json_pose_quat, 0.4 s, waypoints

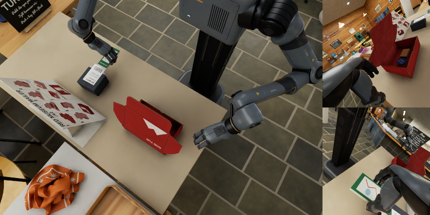R 382 -398 916, -1 0 -100, -12 99 0, 53, tips 16 8 124, 26 77 125, 6 77 125, -15 77 121. L 464 255 974, 15 -10 -98, -84 51 -18, 54, tips 17 -12 124, 27 -82 125, 6 -82 124, -16 -82 121. Base. Camera 700 246 1821, -26 -24 -93, -61 79 -4
{"right": {"position": [0.382, -0.398, 0.916], "rotation": [0.005, 0.062, -0.998, -0.001], "gripper": 0.053, "thumb": [0.016, 0.008, 0.124], "index": [0.026, 0.077, 0.125], "middle": [0.006, 0.077, 0.125], "ring": [-0.015, 0.077, 0.121]}, "left": {"position": [0.464, 0.255, 0.974], "rotation": [0.041, -0.488, 0.868, -0.079], "gripper": 0.054, "thumb": [0.017, -0.012, 0.124], "index": [0.027, -0.082, 0.125], "middle": [0.006, -0.082, 0.124], "ring": [-0.016, -0.082, 0.121]}, "base": [0.000, 0.000, 0.000]}

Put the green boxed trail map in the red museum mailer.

{"right": {"position": [0.409, -0.310, 0.917], "rotation": [0.007, -0.159, -0.987, 0.004], "gripper": 0.039, "thumb": [0.018, 0.023, 0.123], "index": [0.025, 0.069, 0.124], "middle": [0.006, 0.073, 0.124], "ring": [-0.015, 0.075, 0.120]}, "left": {"thumb": [0.017, -0.011, 0.124], "middle": [0.006, -0.083, 0.124]}}
